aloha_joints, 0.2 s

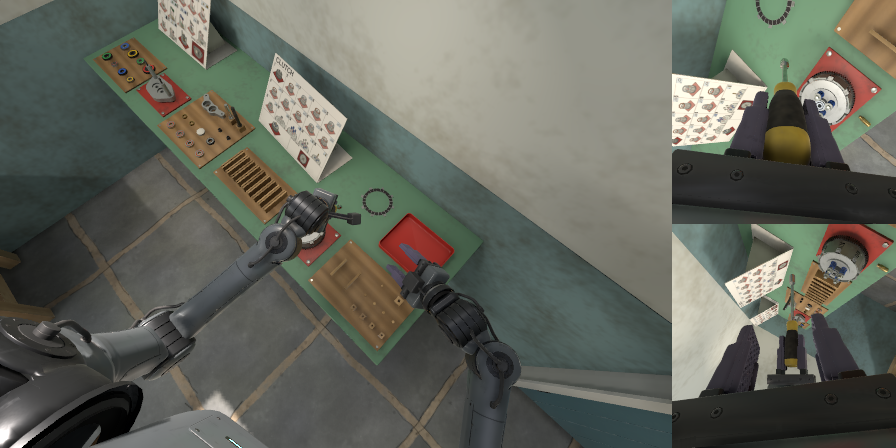R joints -1 6 -12 101 -52 -34 -33, 467 6 1133, 45 72 -54, -79 4 -61, 52. L joints -2 13 -16 109 9 -76 107, 503 229 1111, 49 8 -87, -86 -10 -50, 31. Torso joints 727. Base. Head 31 67. Camera 210 30 1836, 34 20 -92, 52 -86 0
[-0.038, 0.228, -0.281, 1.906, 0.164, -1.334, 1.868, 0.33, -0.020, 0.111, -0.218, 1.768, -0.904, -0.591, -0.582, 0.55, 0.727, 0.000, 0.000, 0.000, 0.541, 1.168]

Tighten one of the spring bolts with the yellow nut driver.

[0.050, 0.280, -0.379, 1.842, 0.378, -1.444, 2.044, 0.00, -0.019, 0.111, -0.218, 1.768, -0.904, -0.590, -0.581, 0.55, 0.727, 0.000, 0.000, 0.000, 0.539, 1.168]
